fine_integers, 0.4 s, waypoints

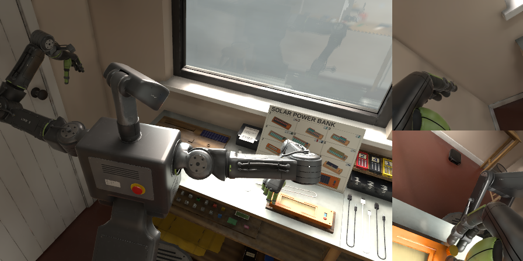R 231 -499 50, -3 1 -100, -92 39 3, 12, tips 15 33 124, 24 61 125, 6 59 126, -10 41 66, -21 39 59. L 401 445 395, 0 0 -100, -100 0 0, 96, tips 15 12 123, 21 -106 124, 4 -106 125, -13 -107 122, -28 -104 102. Base. Camera -596 -346 1006, 77 17 -62, 24 -97 3
23052,-49858,5012,17192,-26062,-328,1156,1511,3327,12384,2413,6056,12533,620,5910,12561,-978,4051,6597,-2150,3910,5932,40108,44528,39473,22211,-22200,-9,9600,1505,1200,12308,2108,-10565,12424,400,-10619,12530,-1253,-10691,12154,-2813,-10437,10222,0,0,0

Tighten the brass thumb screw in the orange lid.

23071,-49896,4975,11935,-28895,-391,0,1607,3982,12232,2357,5624,12485,621,5458,12410,-978,4051,6397,-2150,3910,5732,40148,44560,39447,22212,-22203,-4,9600,1505,1200,12308,2108,-10565,12424,400,-10618,12530,-1253,-10691,12154,-2813,-10437,10222,-2,1,1
